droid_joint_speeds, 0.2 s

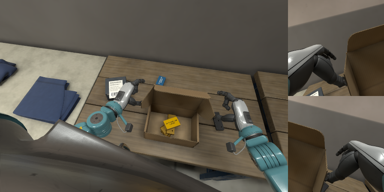R joints 2 37 -31 104 2 -2 54, 460 -133 214, 48 60 -64, 76 9 64, 51, tips 18 1 125, 15 92 125, 7 44 74. L joints -20 28 -24 119 -62 -24 104, 398 169 213, 67 -36 -65, -73 -22 -64, 52, tips 17 -1 125, 15 -92 126, 6 -44 74. Torso joints 486. Base. Head 23 57. Camera 87 27 710, 50 21 -84, 39 -92 0

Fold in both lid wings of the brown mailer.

[0.91, 0.54, -1.02, -0.24, 0.56, 0.28, 0.48, 0.46, -0.005, 0.001, 0.000, 0.000, 0.000, 0.000, 0.000, 0.000, 0.000, 0.39, 0.54, -0.22, -0.02, 0.98, 0.21, -0.05, 0.47, 0.000, 0.000, 0.000, 0.000, 0.000, 0.000, 0.000, 0.000, 0.000, 0.000, 0.000, 0.000, 0.00, 0.00, 0.00]
